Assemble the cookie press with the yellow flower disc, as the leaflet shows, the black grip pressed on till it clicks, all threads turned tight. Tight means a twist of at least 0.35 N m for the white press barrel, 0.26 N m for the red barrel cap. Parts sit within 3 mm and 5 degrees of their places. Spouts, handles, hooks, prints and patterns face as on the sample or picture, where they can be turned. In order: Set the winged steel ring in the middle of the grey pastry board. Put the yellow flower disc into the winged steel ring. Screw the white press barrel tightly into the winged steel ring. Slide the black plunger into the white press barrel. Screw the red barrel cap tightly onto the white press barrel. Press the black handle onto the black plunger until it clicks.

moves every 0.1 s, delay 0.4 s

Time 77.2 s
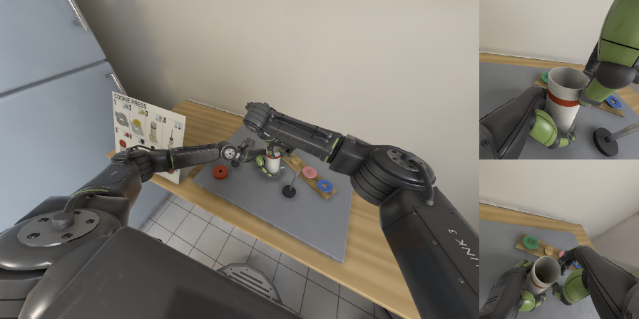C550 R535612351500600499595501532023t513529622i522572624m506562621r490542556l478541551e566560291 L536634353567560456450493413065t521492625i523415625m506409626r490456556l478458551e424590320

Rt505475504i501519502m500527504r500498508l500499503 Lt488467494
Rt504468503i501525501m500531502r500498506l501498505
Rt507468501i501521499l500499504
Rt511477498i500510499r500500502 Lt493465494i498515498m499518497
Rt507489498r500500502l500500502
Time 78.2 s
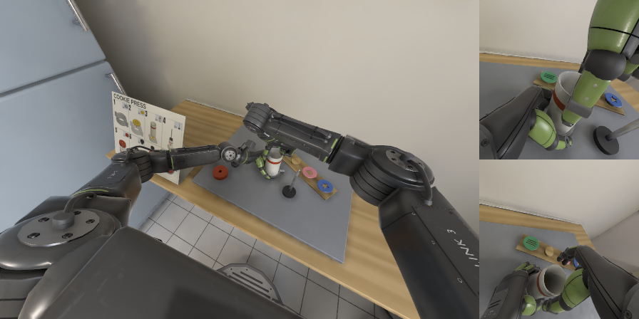C550 R535613351500600499595500531084t517494623i524593625m506593625r490541563l478540556e566561290 L536635351567561457450494414065t512495624i524418625m508411625r490456555l478458550e423590320

Rl501499501
hold
Lt501463494
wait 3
Lt502463494m498517497
hold
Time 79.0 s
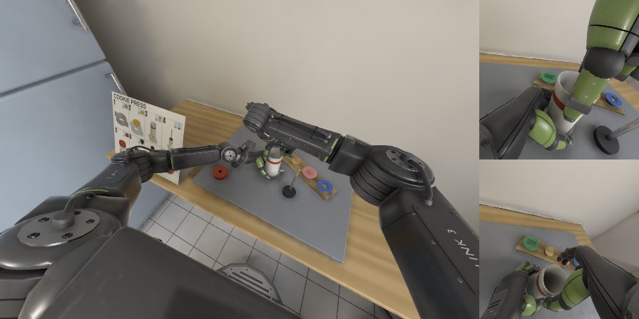C550 R535613351500600500595500531078t516500624i524593625m506593625r490540566l479539560e566561291 L536636351567561457450494414065t513495624i524418625m508411625r490456555l478458550e423590320

R501499500
hold
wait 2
R498499499500497500500t499502500i500499500m500499500 Lt501478498i499509499m499511498
R496499500500494500500t500513501i500494501m500494500r500500499l500500499 Lt500496500i500501500m500502500
R496499501500489500500t500504500i500496500m500496500r500499500l500501500 Lt500502500i500498500m500498500
